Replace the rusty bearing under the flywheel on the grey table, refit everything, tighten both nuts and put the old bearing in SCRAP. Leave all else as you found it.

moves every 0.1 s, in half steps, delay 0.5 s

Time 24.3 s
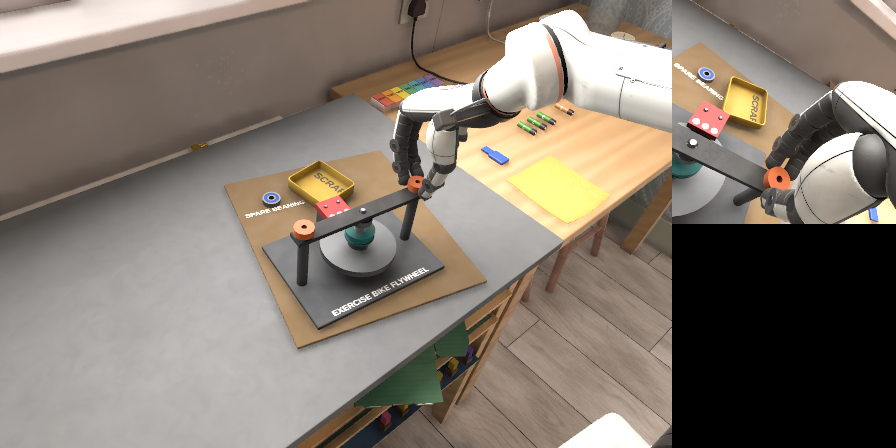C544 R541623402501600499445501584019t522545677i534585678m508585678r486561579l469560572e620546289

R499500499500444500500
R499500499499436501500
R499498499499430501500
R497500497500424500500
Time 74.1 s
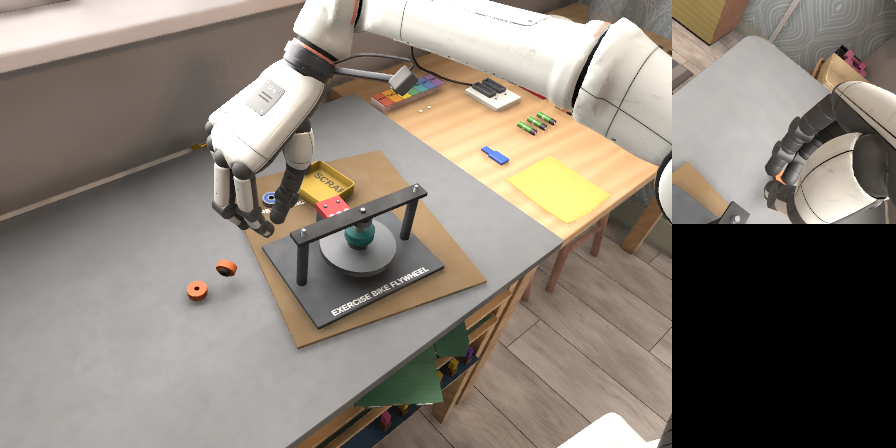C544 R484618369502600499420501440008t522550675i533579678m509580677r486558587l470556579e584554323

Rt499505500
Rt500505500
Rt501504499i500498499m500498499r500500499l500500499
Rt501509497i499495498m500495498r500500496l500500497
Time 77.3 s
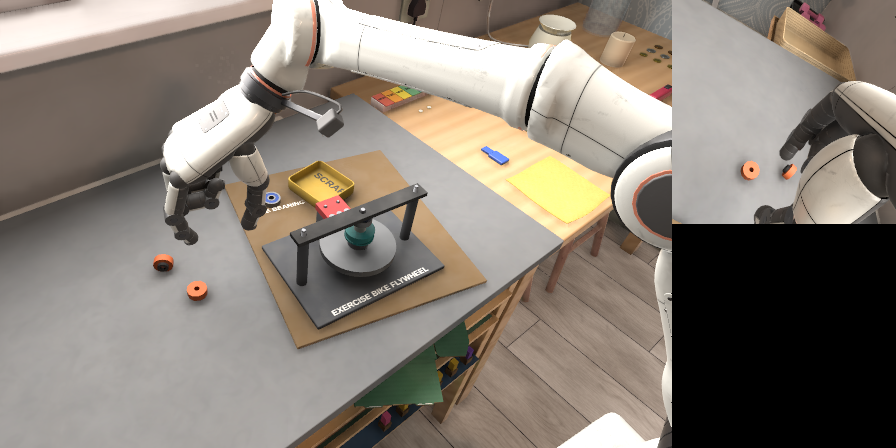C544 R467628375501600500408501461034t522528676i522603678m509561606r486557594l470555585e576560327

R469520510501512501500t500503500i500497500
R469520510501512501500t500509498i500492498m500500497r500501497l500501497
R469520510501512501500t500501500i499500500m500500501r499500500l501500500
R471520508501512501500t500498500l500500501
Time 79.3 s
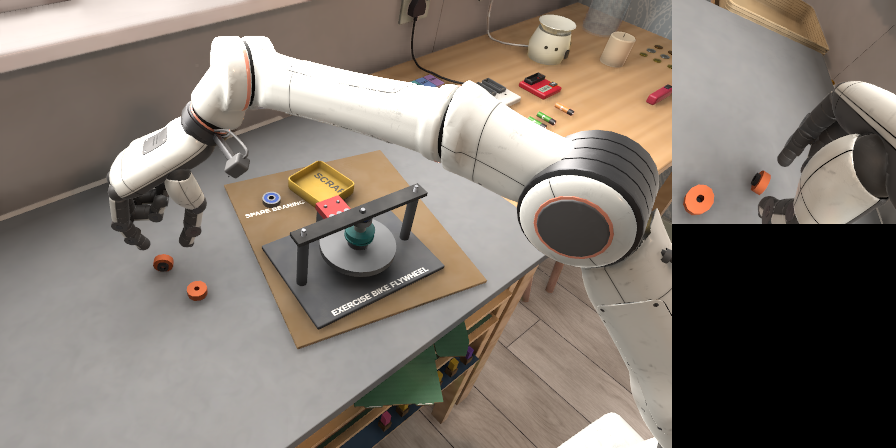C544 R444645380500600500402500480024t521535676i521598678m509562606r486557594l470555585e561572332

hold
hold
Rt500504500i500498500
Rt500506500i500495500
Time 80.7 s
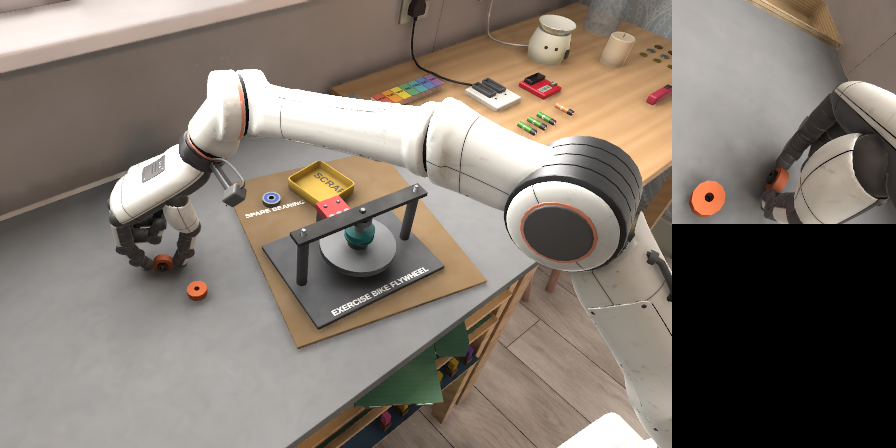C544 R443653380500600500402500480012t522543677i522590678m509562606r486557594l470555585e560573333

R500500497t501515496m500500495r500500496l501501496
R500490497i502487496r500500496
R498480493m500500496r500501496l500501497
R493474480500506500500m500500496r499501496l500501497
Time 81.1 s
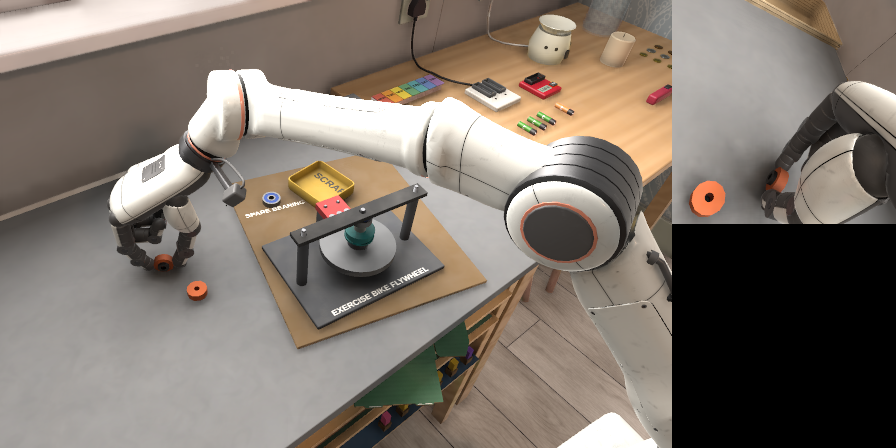C544 R443653380500600500402500480010t522543676i522588678m509562603r486557591l470556582e560573333

R485476462500512500500
R473484438500520500500m500500496r499501496l500501497
R466498418501526499500m500500496l500501497
R462502406501530499500
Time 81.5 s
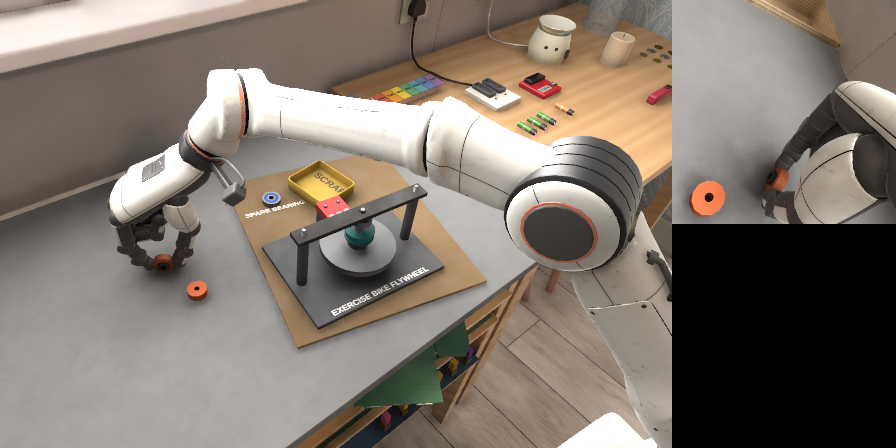C544 R443652380500600500402500480009t521544676i522588678m509562597r486557586l470557578e560573332

R462502408501530501500t502514496m500501497r500502498l500501499
R468506419501528501500
R474512433501522501500
R483522460500512500500
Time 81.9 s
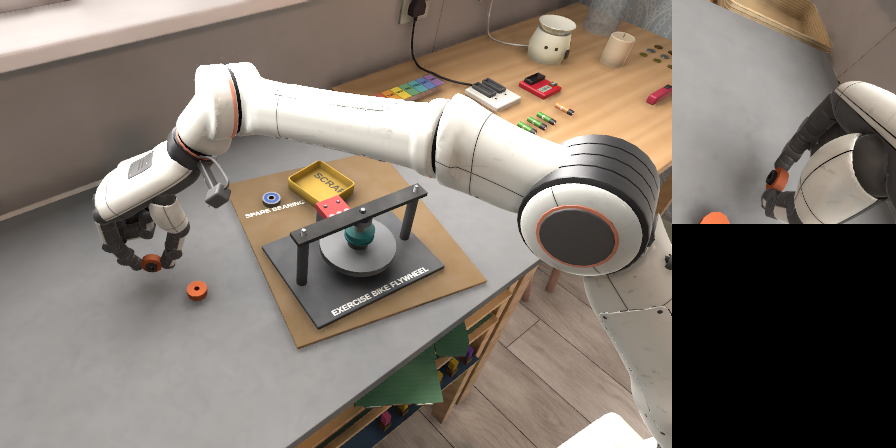C544 R439647370500600499400500491010t521544676i522588678m510562593r486558582l469558574e561568325

R492530482
R497528494
R500518494
R500508497
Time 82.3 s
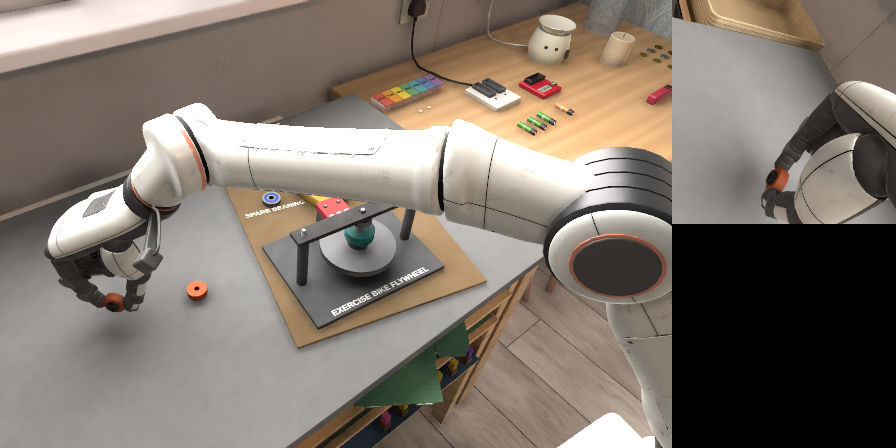C544 R432648353500600500401500513010t522544676i522588678m510563589r486560580l469559573e561565316

hold
hold
hold
Rt501507498i501493498
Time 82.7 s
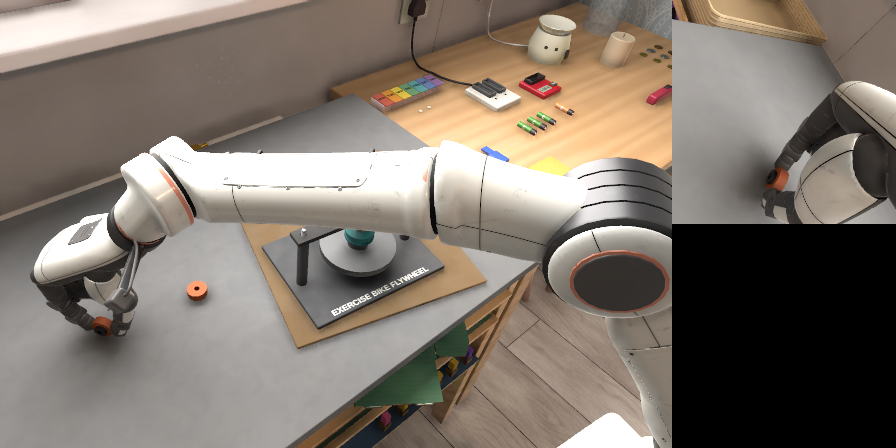C544 R430653349500600500401500516010t522544676i522588678m510563589r486560580l469559573e559566315

Rt500499500i500499500
Ri500501500
Rt500499500i500502500
R501504499494502500500t500498500i500502500
R500504500487502502500t500497500i500503500
R499502504478500504500t500495500i500506500m500501505r500500504l501498503
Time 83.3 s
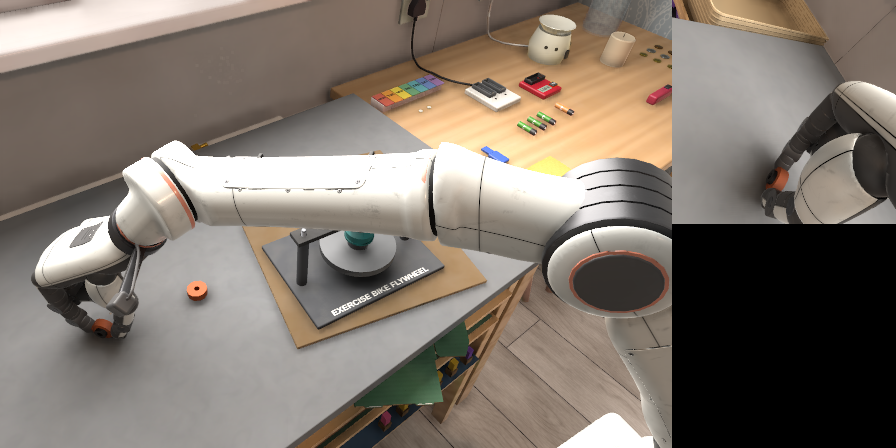C544 R430653349500600500401500516011t522544676i522588678m510563589r486560580l469559573e560566315

R500500506472500504500m500499506r500498505l501497505
R502502507468500506500m499499508r500496507l501497508
R500504506468500506500i499501500m499500509r500498508
R499504507468500506500m499500505l500500504
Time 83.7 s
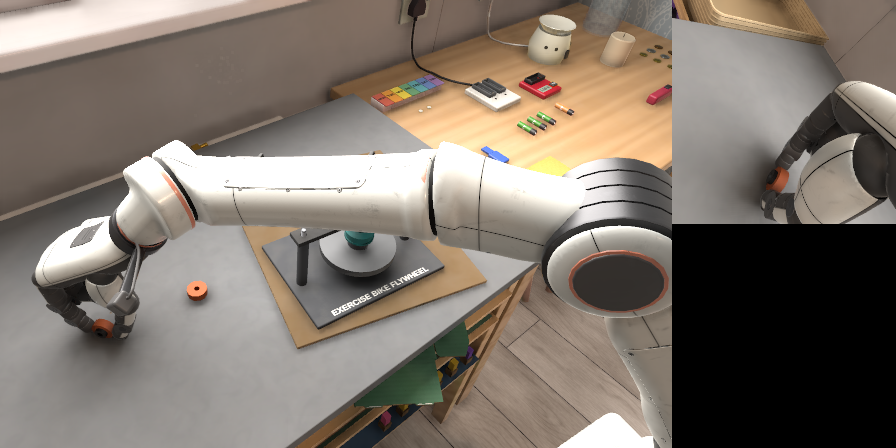C544 R431654349500600497401500516014t522541676i522591678m510563589r486560580l469559573e559567316

R500504506468500506500m500500503r500501505l500500502
R502504507468500506500i500499500m500500503r500500503l500500502
R502506507468500506500r500500503l501500502
R502508504468500506500m500500503l501500502
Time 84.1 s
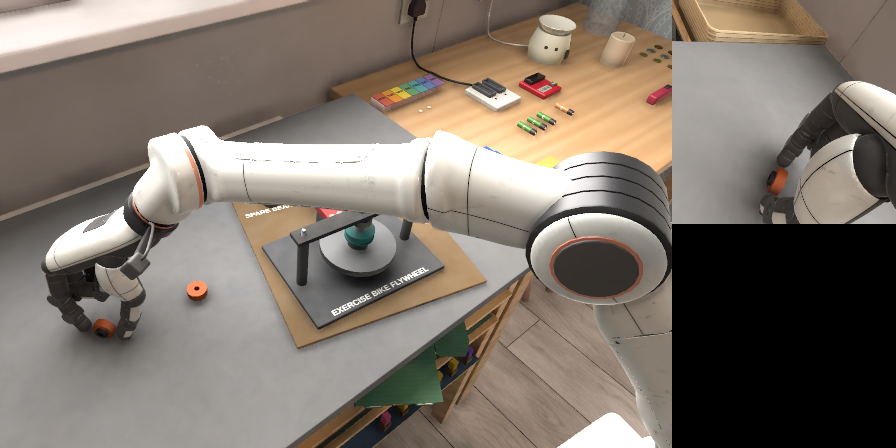C544 R431654350497597476401501516021t522537676i522597678m509562596r486557586l469556579e558570322

R502508504471500506500m500500503
R500506503475502504500
R500506503482502502500
R500504500490500502500
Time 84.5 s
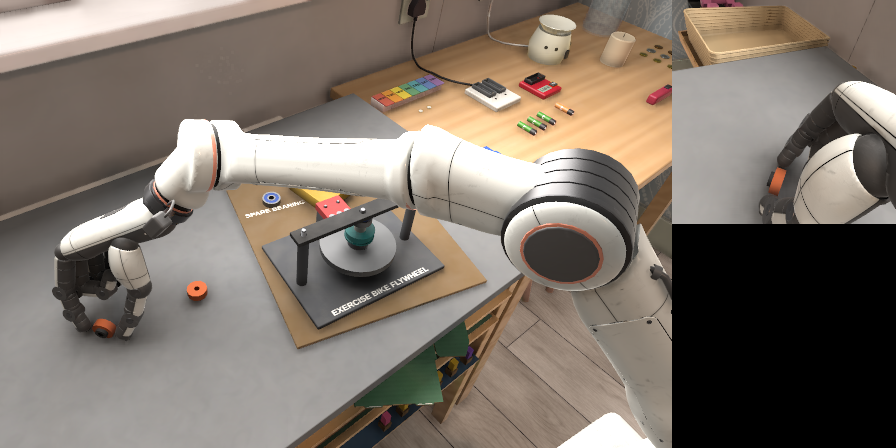C544 R430653350493589454401500516021t522537676i521597678m509562602r486557592l469556583e556575329

hold
hold
hold
R501504496t500504501i500495500
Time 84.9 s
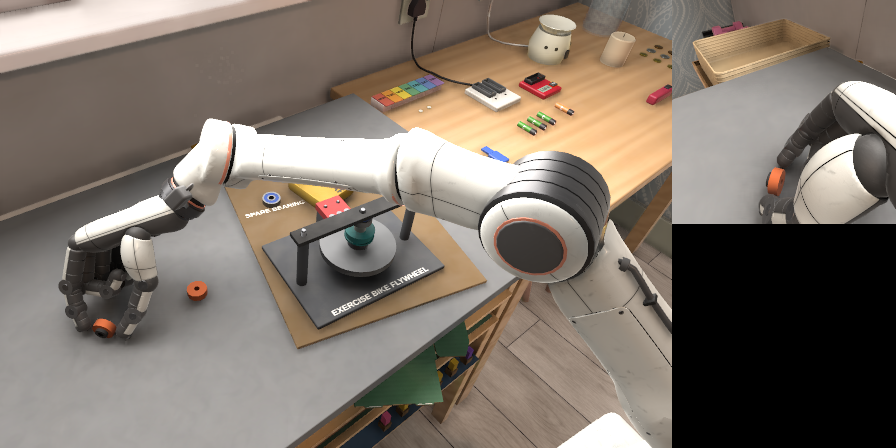C544 R430654351490577437401500516021t522537676i522597678m509562605r486557594l470556584e555579334

R503504497
R503502497t500504500i500494500
Rt499506500i500494500
Ri500494500
R500502497t499504500i500494500
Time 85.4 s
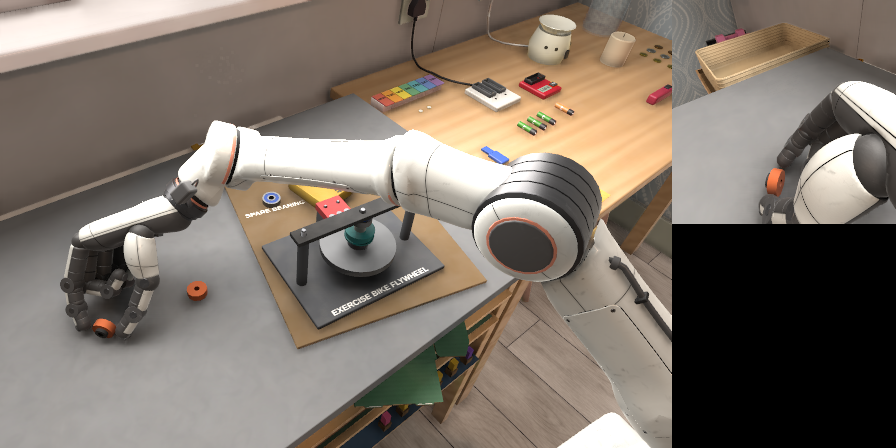C544 R431654351489575435401500516021t522537676i522596678m509562605r486557594l470556584e555580335

Rt500503499i500495499r500500499
Rt501509497i502490497m500500497r500501496l500500498
Rt501511496i502489496m500499495r500500496l501500496
Rt500507498i501494498r500500496l501501496
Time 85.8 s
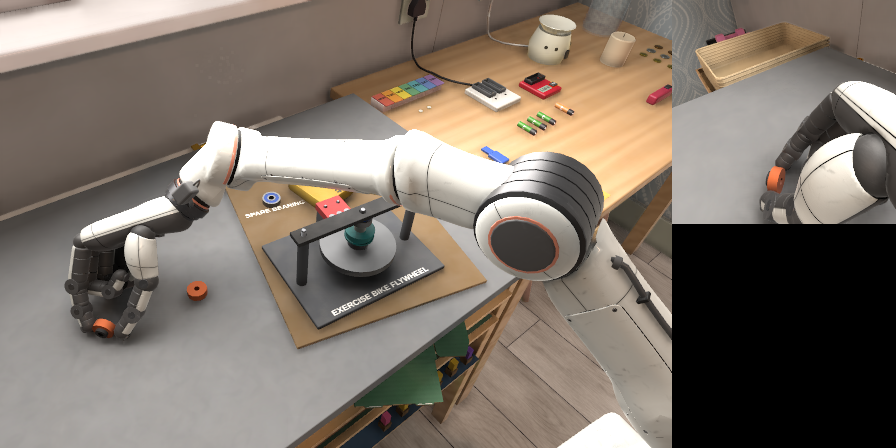C544 R431654351489575435401500516012t522542677i522590679m509562605r486557594l470556584e555580335

R500500497m500500495r500500496l501501496
R500492497m500500495r500500496l501501497
R500484497503500500500r500501496l500501497
R500480494513500498500m500500496r500501496l500501497
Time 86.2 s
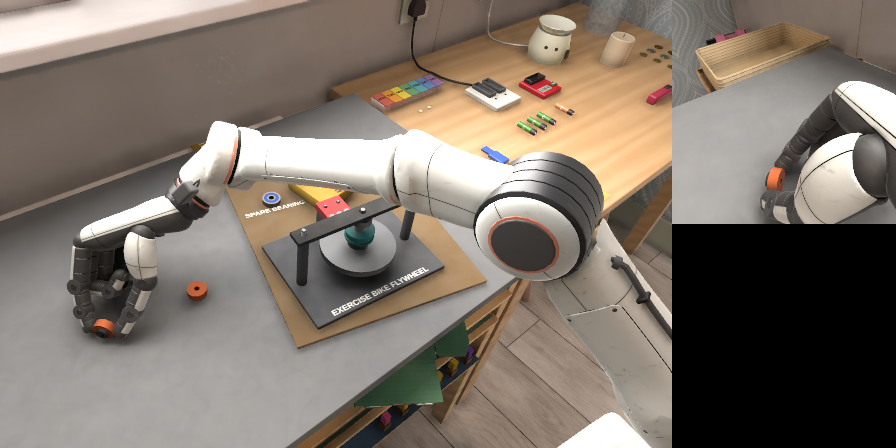C544 R431654351489575435401500516011t522543677i522587678m509562604r486558592l470556583e555580335

R498484490522500496500t501507498m500500496r499501496l500501497
R497488489531500493500t501508498m500500496r499501496l500501497
R497494489535500494500t502509498i501492498m500501496l500501497
R498494487537500495500t501510498i501490497r500502498
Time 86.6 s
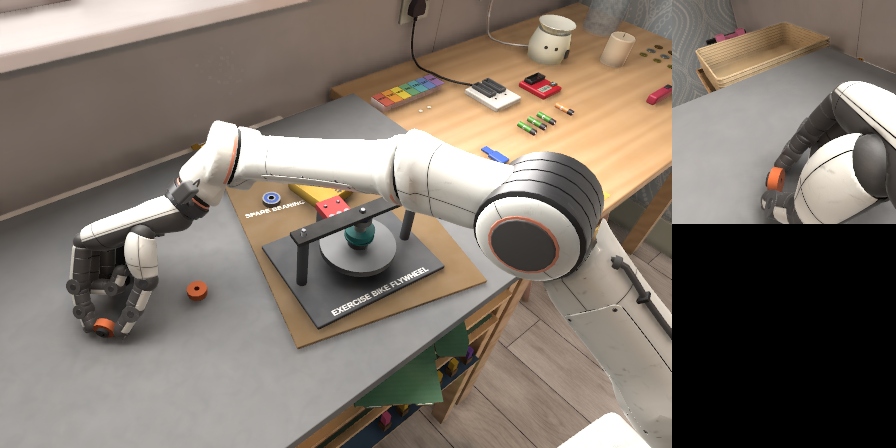C544 R431653351489576435401500516011t521543676i522588678m509562597r486557587l470557578e555579335

R498496487536500493500t501512497i501489496m500502498r500502498
R498496487536500493500t501513497i502487496m500501498
R498498487536500493500t501515496i502486496r499502499
R498496487538500494500
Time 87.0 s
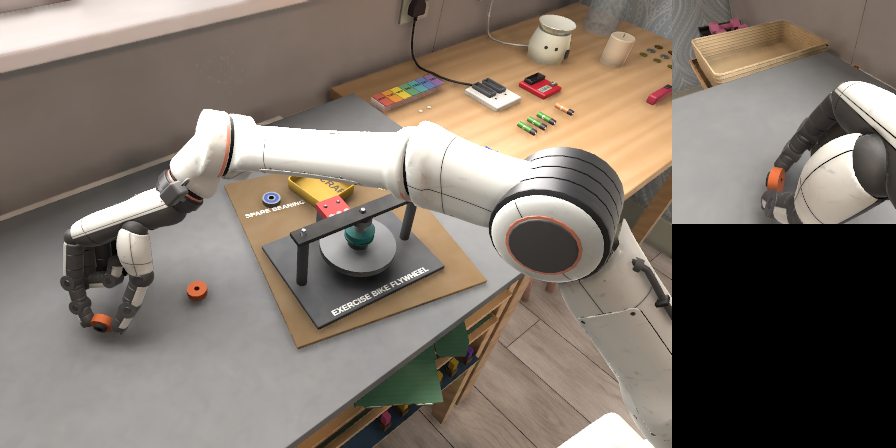C544 R431650350492586450401500516010t521543676i522588678m509562593r486558582l469559574e557573328

R497498486538500494500
R497500486536500493500
R498500487536500493500
R498504487536500493500
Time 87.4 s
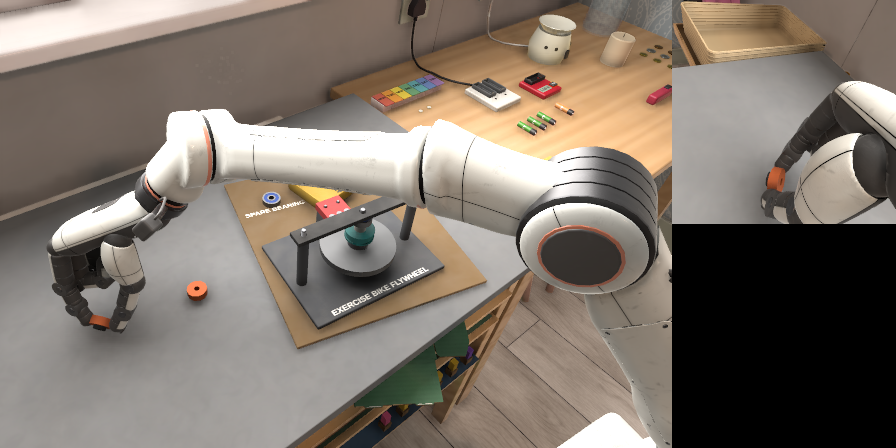C544 R431650350496596474401500517011t522543676i522587678m510564589r486560580l469559573e560568321

R498506487536500493500
R498508487536500493500
R498508487538498494500
R498510487538498494500
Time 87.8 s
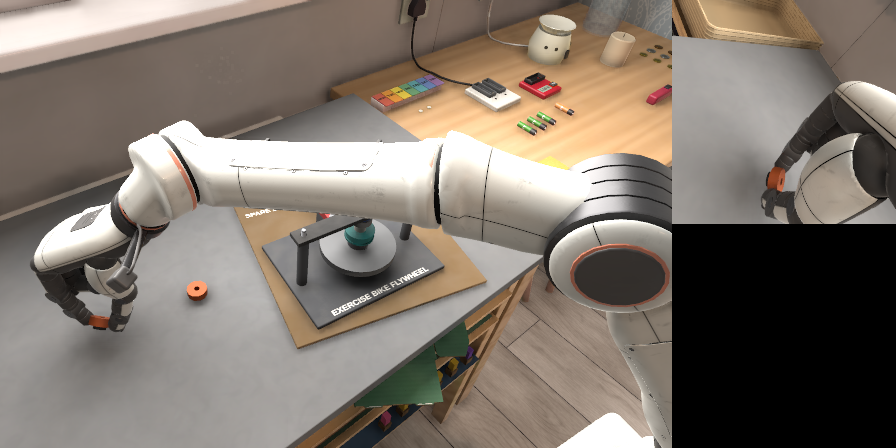C544 R430649349500600500401500517010t521544676i522588678m510564589r485561580l469559573e560565314

R498508487536500493500
R499510489536502493500
R499512489536500493500
R499514489536500493500
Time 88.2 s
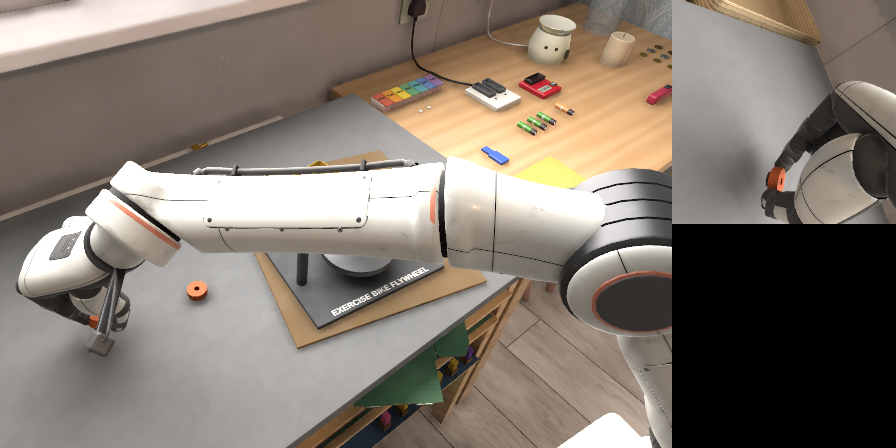C544 R430649349505596527401500517010t521544676i522588678m510564589r485561580l469559573e560565308

R501514490536500493500
R500514492535500494500
R500518492531500496500
R500522494520502496500
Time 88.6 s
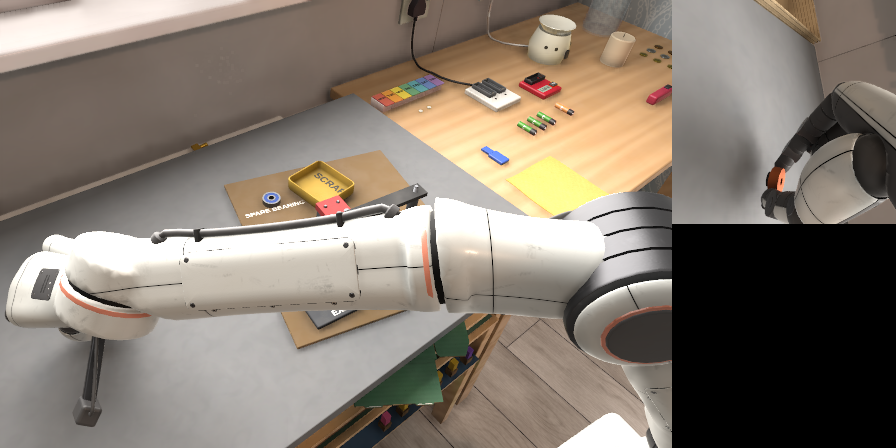C544 R430649348508586551401500516010t521544676i522588678m510564589r485561580l469559573e557566302

R498524496
R499516499501500499500
Rt502509497i502490497r500500499l500500499
R501502499t501506499i501494499
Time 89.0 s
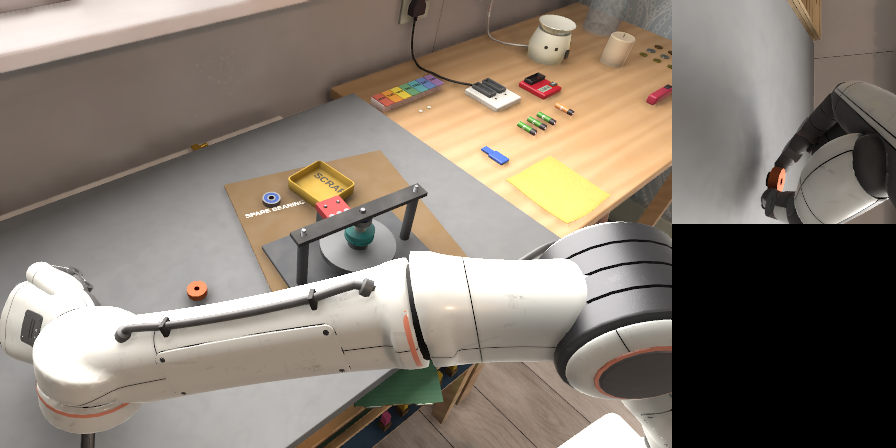C544 R430651348511570571401500516010t521544676i522588678m510564589r485561580l469559573e553569297

Rl501500500
Rm500500501r500500501l501500501
Ri501493498
hold
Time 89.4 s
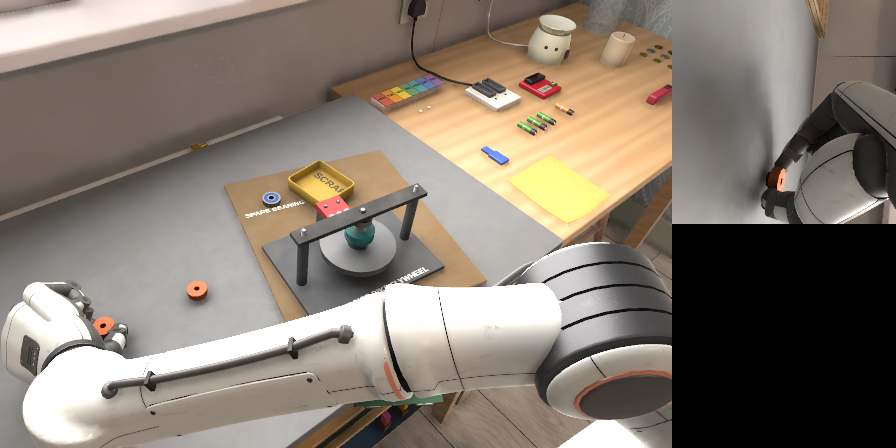C544 R430654347512565575401500516010t522544676i522588678m510564589r485561580l469559573e552571296

R499502499
hold
R499502499
hold
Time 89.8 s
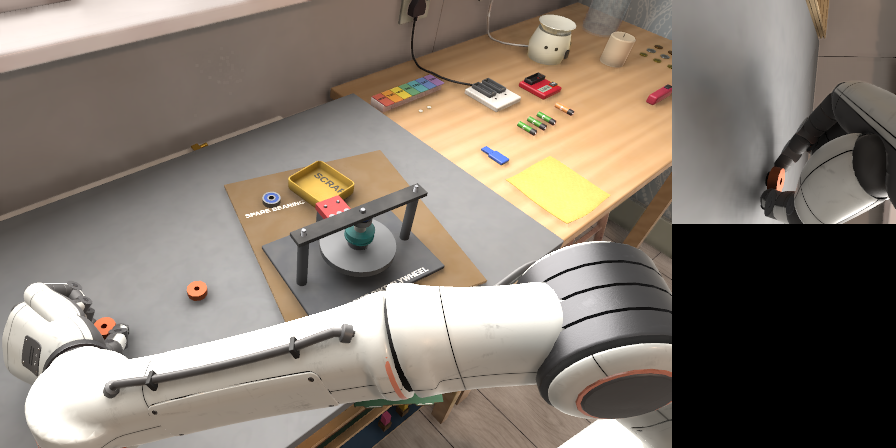C544 R430654348512566575401500516011t522543677i522588679m510564589r486561580l469559572e552571296

hold
R500504497
R500508497
R500512497
R500512497
R500500497
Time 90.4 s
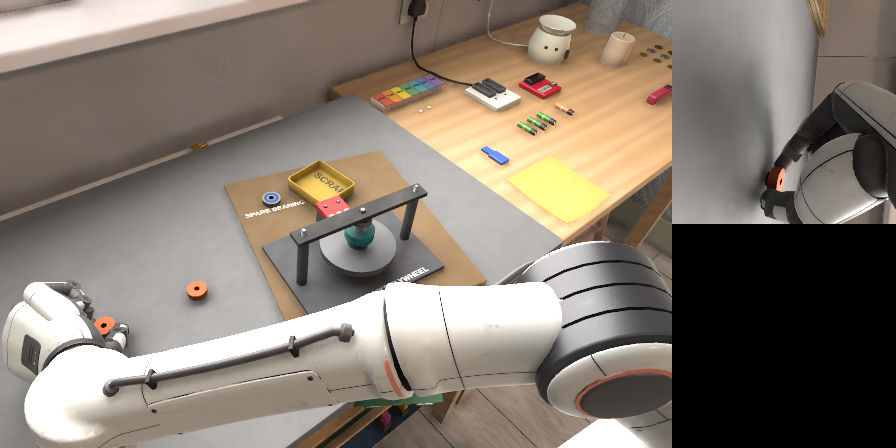C544 R430654348512566574401500516011t522543677i522588678m510564590r486561580l469559573e552571297

Rt502507498
Rr500500499
R499502499
Rm500500499l500500499
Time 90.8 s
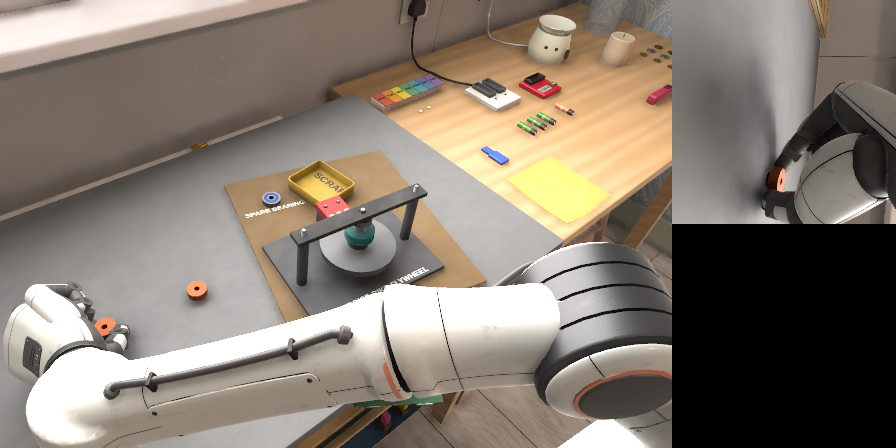C544 R430655348512565575401500516011t521543677i522588678m510564590r486561580l469559573e551571296

hold
Rt500504499i500495499
R500504497t500501500i500499500m500500501l500500501
Rt500499500i500501500m500500501
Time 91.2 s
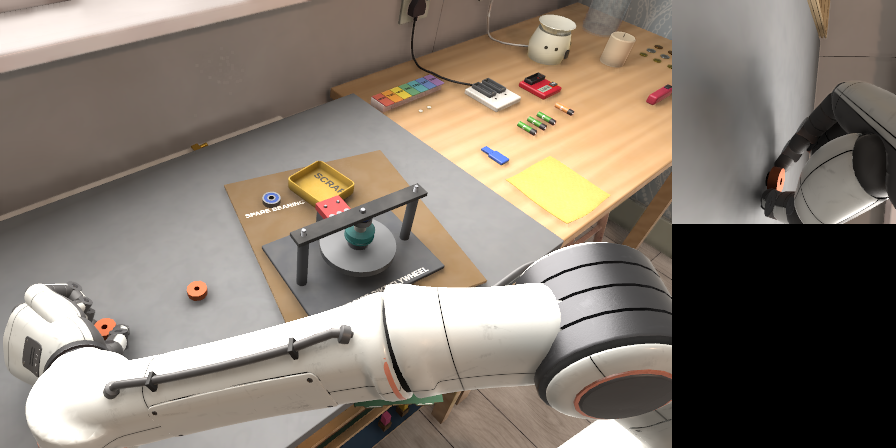C544 R430654348512566575401500516011t522543676i522588678m510564590r486561580l469559573e552571296

Rt500498500i500501500
Rt501498500i500502500l501500500
Rt501497500i500502500
R499496499t501493500i500508499m500500503r500499502l501500502
R499480499t500490500i499509499m500499507r500495505l501497507
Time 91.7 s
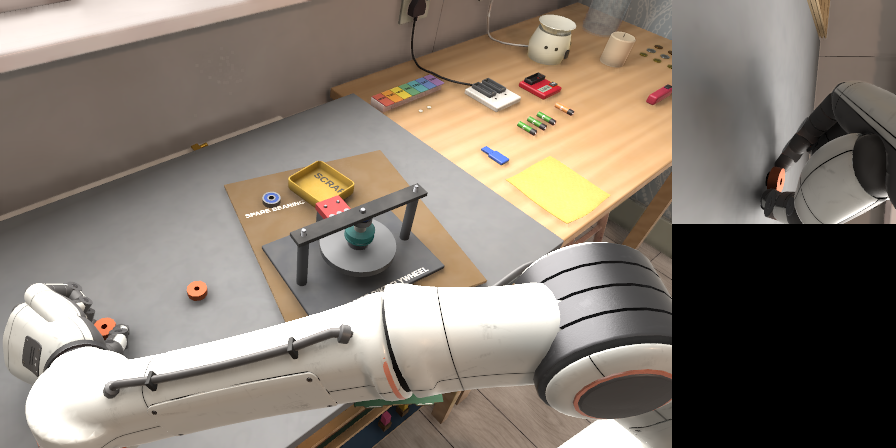C544 R430654348512566575401500516012t522543676i522589679m510564589r486561580l468559572e552571296

R501464499499502501500t499494500i499506500m499499505r500497508l501498505
R503458500490506505500t499499500m499498511r500499505l501498507
R504464501480510507500m499499509r500500504l501499506
R506474505474514511500r500500503l501498504
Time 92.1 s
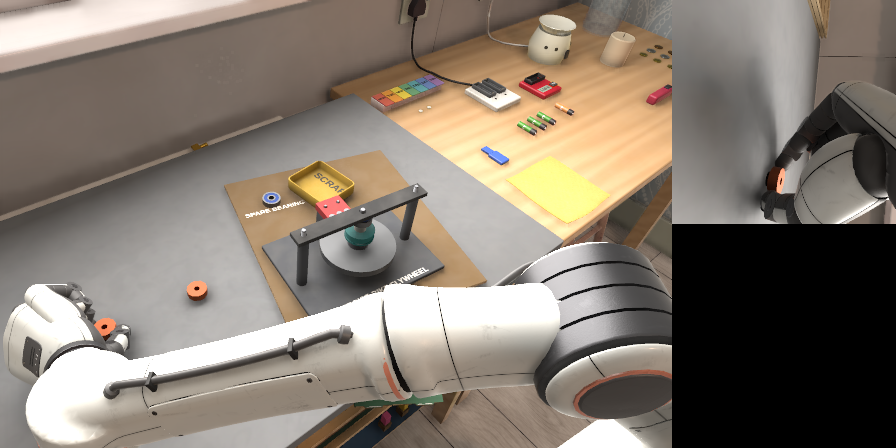C544 R430654348512566575401500516016t522541676i522591679m510564590r486561580l468559573e552571296

R506482505472516513500r500500503l501500502
R507484507472518513500m500501502r500500503l501500502
R507486507471518511500r500500503
R509486505469516513500r500500503
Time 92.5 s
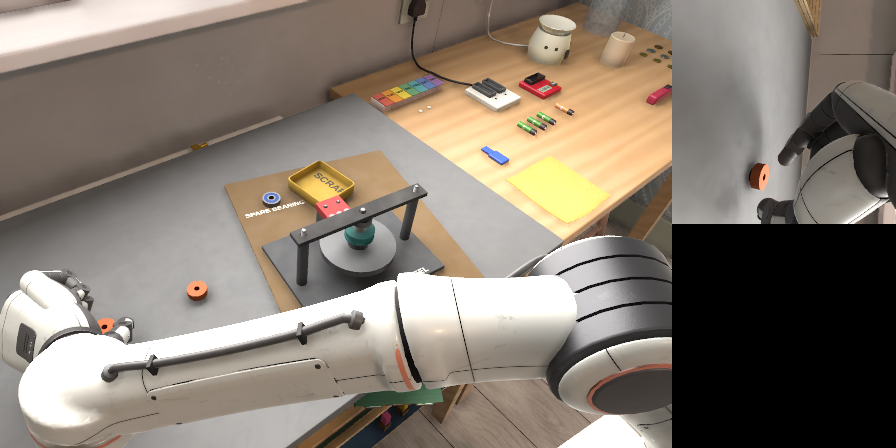C544 R431647348513569571402499519025t521534676i521599678m509561600r486557587l469556580e554568298

R509486505472516513500
R509486505472516513500
R509486508471518511500
R509488508471518511500
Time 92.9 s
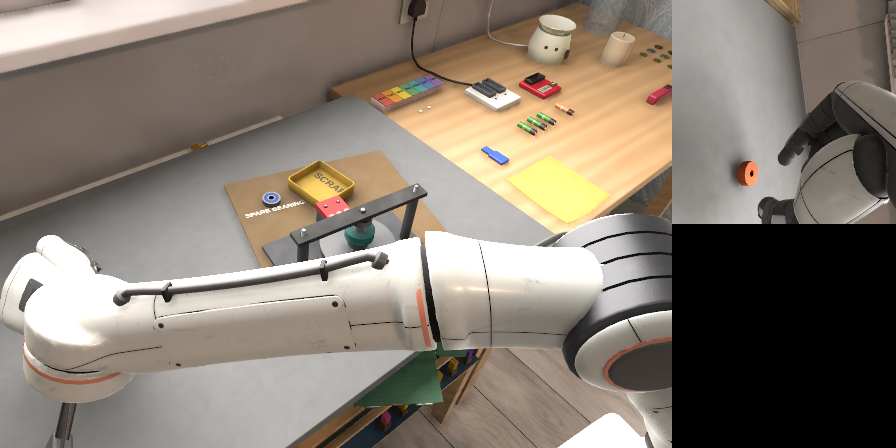C544 R432644349514584553405495532025t521534676i521599678m509561604r486557591l470556584e557566301

R509488508472516513500
R510488507471516514500
R510490507472516513500
R509494505479512508500
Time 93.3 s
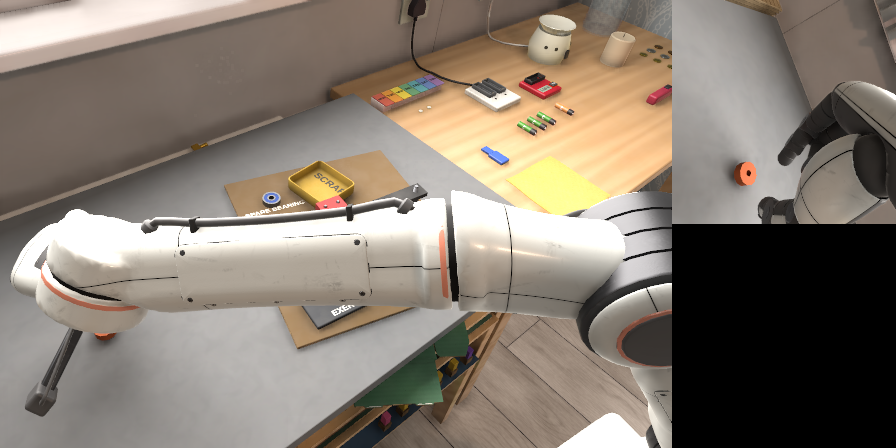C544 R434641349510594532410495544025t521534676i521599678m509562605r486557593l470556585e561563304

R504496501485508505500
hold
R500500497
hold
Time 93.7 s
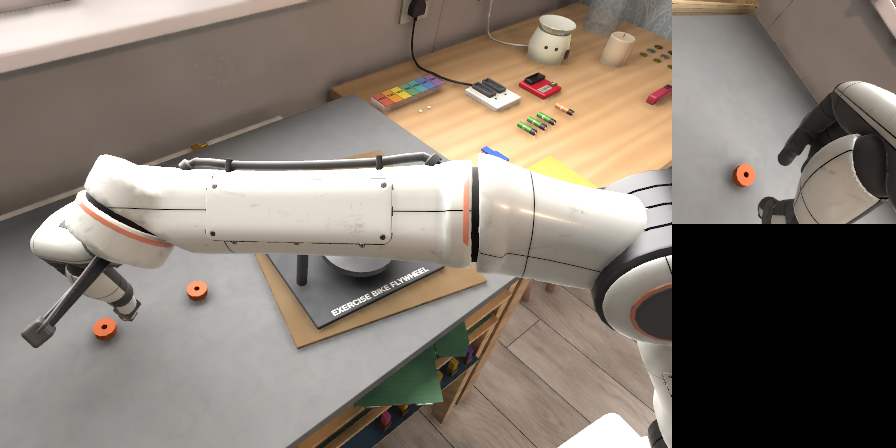C544 R436638350503599509417497556025t521534676i521599678m509562605r486557593l470556585e565561307

R500502497
hold
hold
R500504497
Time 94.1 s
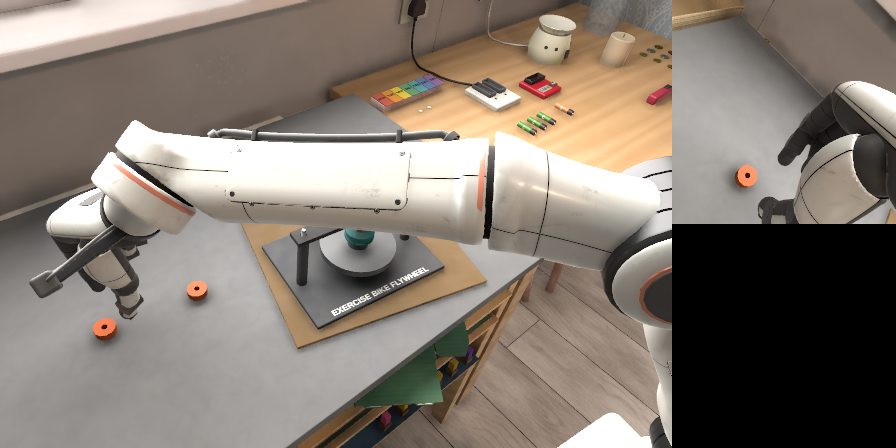C544 R437637351500600500420500561025t521534676i521599678m509562605r486557593l470556585e566560308

R501506496
hold
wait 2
Rt500498501i500503501m500500503
Rt500485503i501516502m499499519
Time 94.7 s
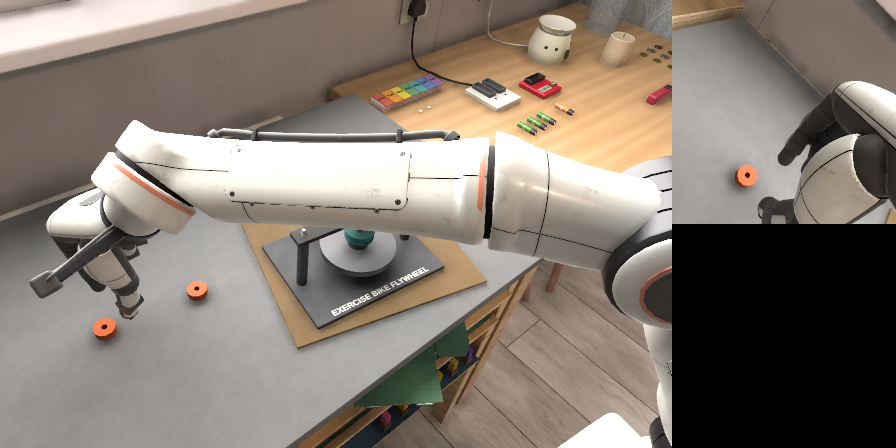C544 R437637351500600500420500561025t521534676i521599678m509562605r486557593l470556585e566560308

Rt500467502i504529502m498521551
Rt501461500i509539499m498566567
Rt500465496i510532497m498584550
Ri508519496m502557520
Ri504507498m503531501
Rt500497499
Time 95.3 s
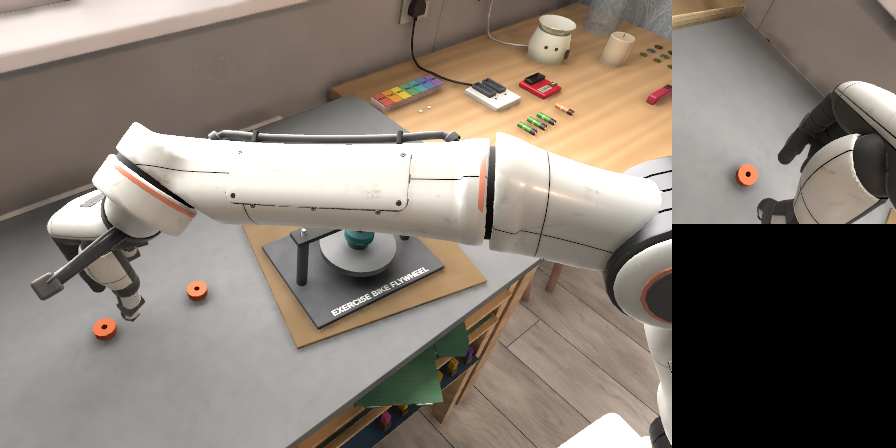C544 R437637351500600500420500561038t521526679i522610680m508560617r486557593l470556585e566560308

Rt501500500i501501500m501499500
R507498501500502500500t500506501i500493500m500488500
R520492508t500512501i500488500
R538484515500504500500t500515501i500489500m500488500
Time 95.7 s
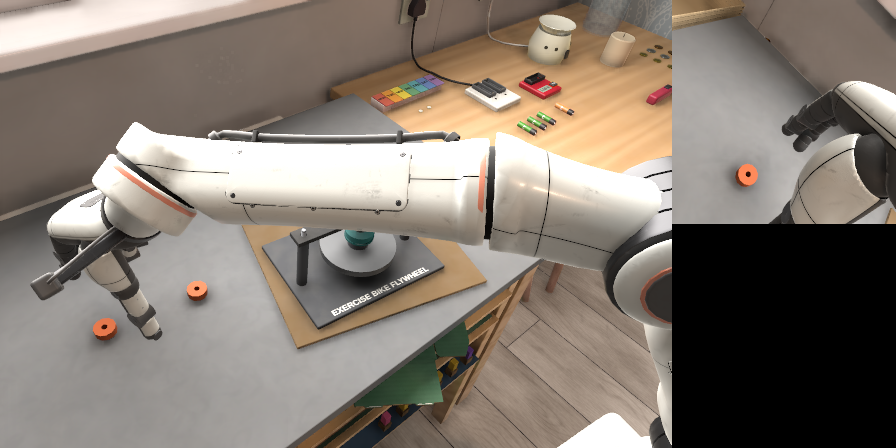C544 R437637351500600500420500560135t521486676i532645678m507640678r486557593l470556585e566560308

R552478520500506500500t500513500i500489500m500488500
R559474524500508500500t500512500i500487500m500488500
R561472525501508499500t500512500i500488500m500488500
R559474524501508499500t500512500i500489500m500488500
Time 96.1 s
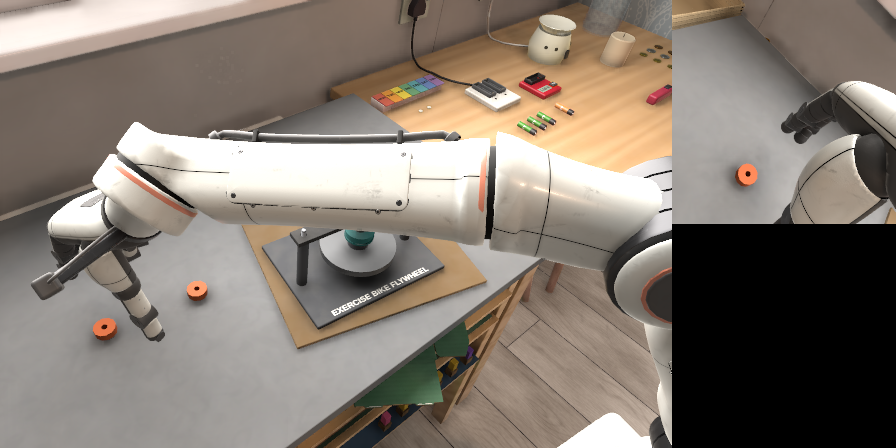C544 R438637351500600500421500561130t522488676i533641678m509638678r486557593l470556585e568559308

R559474524500508497500t500511500i500488500m500488500
R561474523500508497500t500510500i500488500m500488500
R561476525501508499500t500510500i500488500m500489500
R559474524501508499500t500510500i500495500m500495500
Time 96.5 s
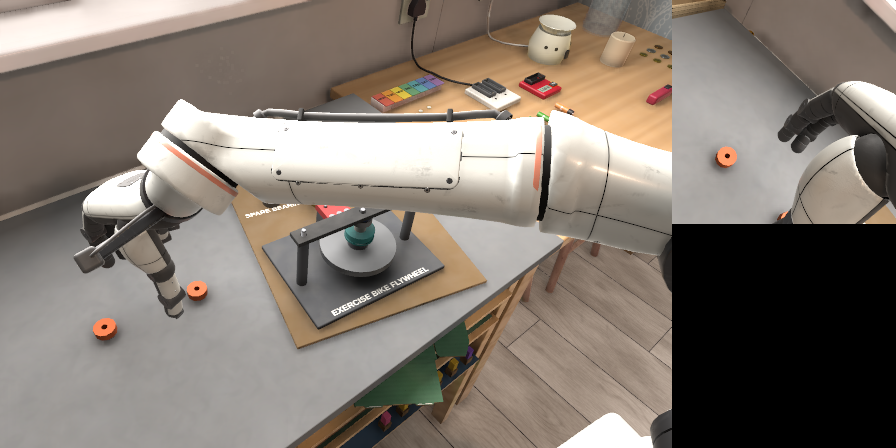C544 R450631356499600500424499565098t521506677i533626678m509624678r486557593l470556585e578553308

R561474525500508497500t500509500i500495500m500496500
R559476524500506497500t500499500i500498500
R561482525500506497500t500499500i500499500m500499500
R562484524501508499500t500499500i501500500
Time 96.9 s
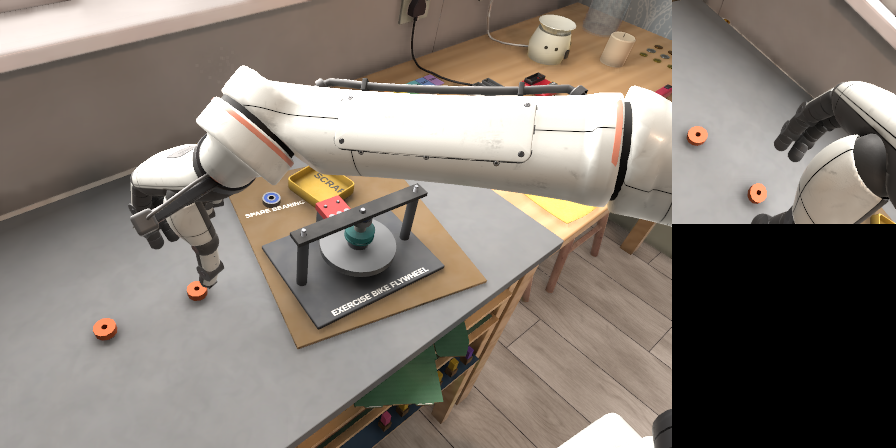C544 R463625362499600500428499569069t521519677i533611678m509609678r486557593l470556585e589549306

R565488527501508499500t500508499i500497499m500497499r500500499l500500499
R563492525500508497500t500503500i500498500m500499500r500500501
R562498527500508497500t500504500i500498500m500498500r499500500
R564500528501508499500t500499500i500501500m500501500r500500501
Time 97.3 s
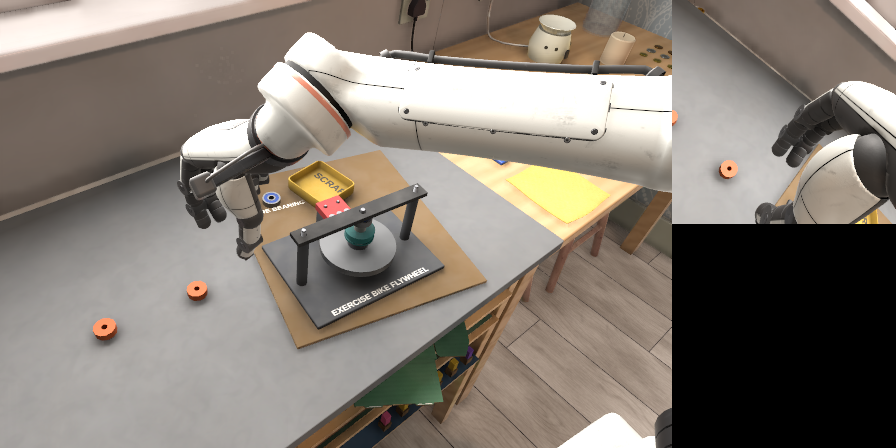C544 R476619369499600500432499573057t521526677i533605678m509603678r486557593l470556585e599547304

R565498527501508499500i500499500m500501500
R565498527501508499500l501500501
R565500527500508497500
R565500527500508497500
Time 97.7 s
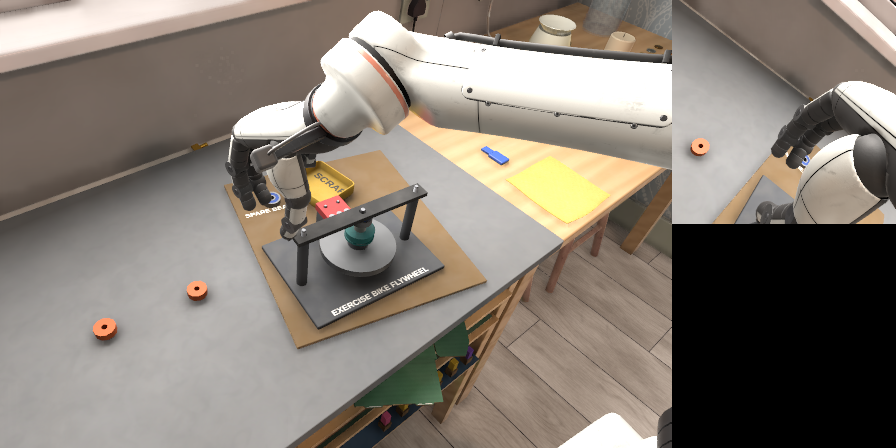C544 R491617375499600500436500577051t521530676i534603678m509602678r486557593l470556584e608546301

R563498525501508499500t500501500i500501500
R552498520501506499500
R539500514501504499500
R522502506
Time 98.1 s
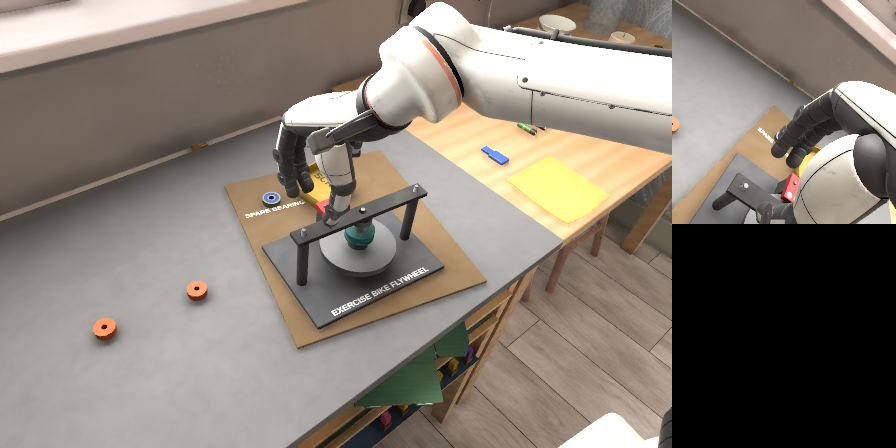C544 R505616382499600500441499581052t521529676i534602678m509603678r486557594l470555585e615545297

R507500501
hold
hold
hold
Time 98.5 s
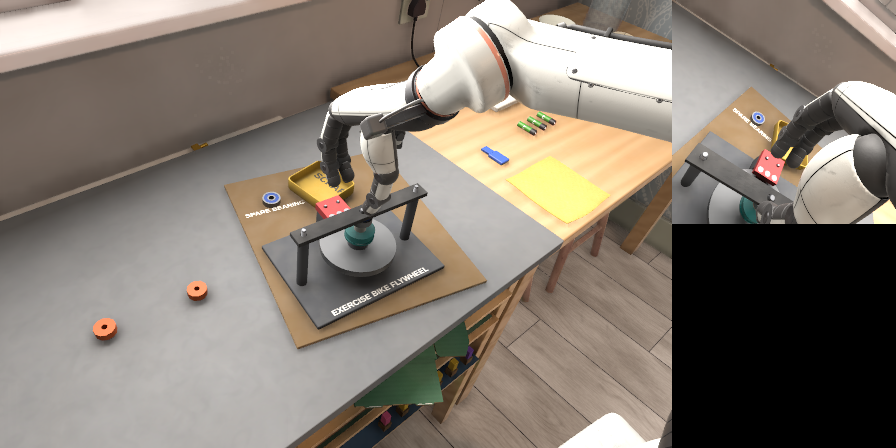C544 R518616387499600500445500583052t521530676i534603678m509603678r486557594l470555585e620546293

hold
hold
R497500494
hold
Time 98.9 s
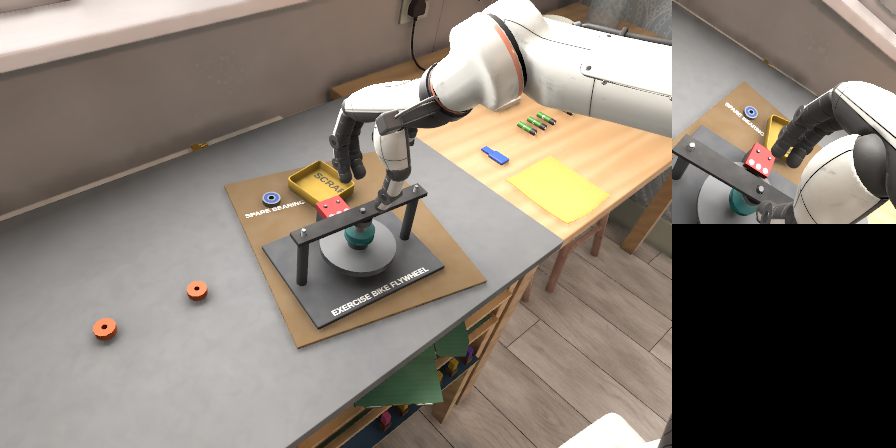C544 R520616388500600500445499584052t521530676i534603678m509603678r486557594l470555585e620546292

hold
R498510496i500499500m500499500
R498524496t500504500i500495500m500495500
R498542496499502499500
R498552496t500504500i500495500m500495500
R497544494t500503500i500495500m500495500
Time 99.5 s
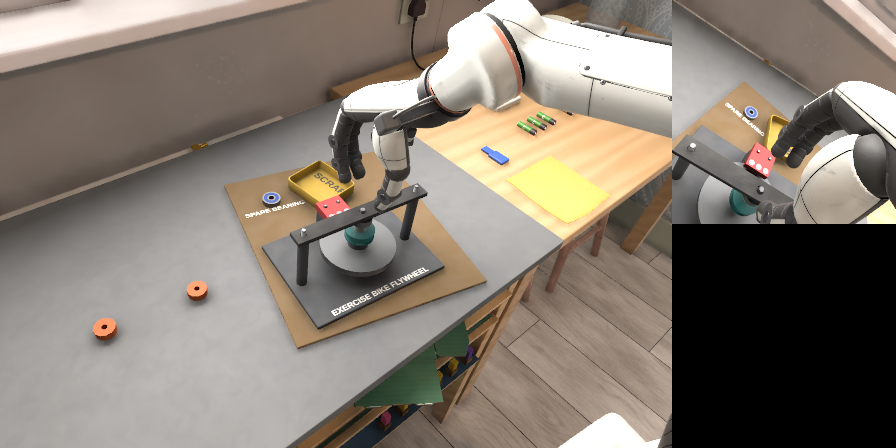C544 R520616388500600500445499584052t521530676i534603678m509603678r486557594l470555585e620546292

R497530494t500503500
R498516496t500503500i500495500m500495500
Rt500503500i500495500m500496500
Rt500503500i500495500m500495500
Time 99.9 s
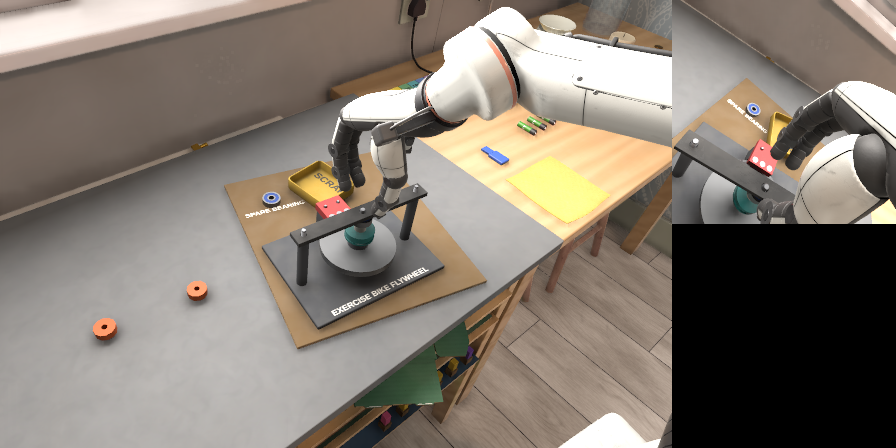C544 R520622388500600500446501584044t522534676i534599678m509598678r486557594l470555585e619545293

Rt499504500i500495500m500495500
Ri500495500m500495500
Rt500504500i500495500m500495500
Rt500504500i500500499m500501500
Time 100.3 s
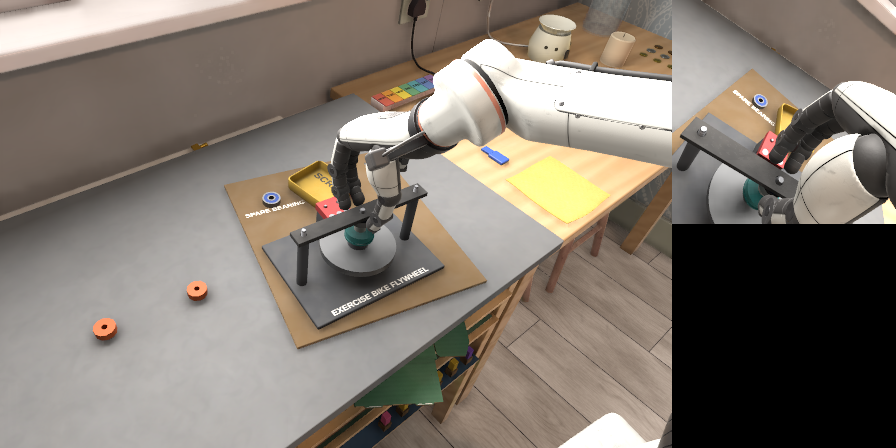C544 R519627388500600500446500584035t522537676i534593678m509593678r486557594l470555585e619545294

Rt500504501i500501500m500501500
Rt500504499i499496499m500496499r500500499l500500499
Rt501512496i499490498m500490497r500500496l500500497
Rt502521493i498486496m499486495l501500496
